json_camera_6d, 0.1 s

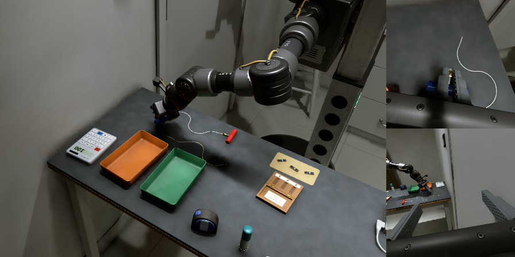R 178 -682 1647, -67 52 -52, -73 -57 38, 110. L -114 -50 1332, -36 26 90, 84 -32 43, 8. Camera 909, 6 -74 -67
{"right": {"position": [0.178, -0.682, 1.647], "rotation": [0.103, -0.636, -0.765, -0.731, -0.570, 0.376], "gripper": 0.110}, "left": {"position": [-0.114, -0.050, 1.332], "rotation": [-0.402, -0.911, 0.097, 0.840, -0.325, 0.434], "gripper": 0.008}}

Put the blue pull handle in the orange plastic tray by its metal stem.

{"right": {"position": [0.178, -0.683, 1.647], "rotation": [0.103, -0.636, -0.765, -0.731, -0.570, 0.376], "gripper": 0.110}, "left": {"position": [-0.116, -0.069, 1.300], "rotation": [-0.402, -0.910, 0.098, 0.841, -0.325, 0.433], "gripper": 0.000}}
